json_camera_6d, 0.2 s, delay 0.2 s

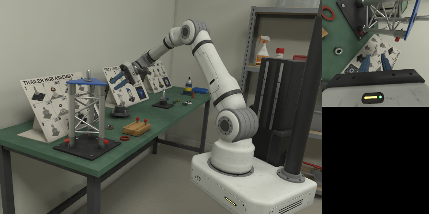R -229 -110 1299, -73 62 -28, -32 -68 -66, 32. Base. Camera 490, 7 -96 -26
{"arm": {"position": [-0.229, -0.110, 1.299], "rotation": [0.602, 0.394, -0.695, -0.321, -0.678, -0.662], "gripper": 0.032}, "base": [0.000, 0.000, 0.000]}

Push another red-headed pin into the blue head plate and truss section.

{"arm": {"position": [-0.183, -0.088, 1.326], "rotation": [0.545, 0.631, -0.553, -0.302, -0.468, -0.831], "gripper": 0.032}, "base": [0.000, 0.000, 0.000]}
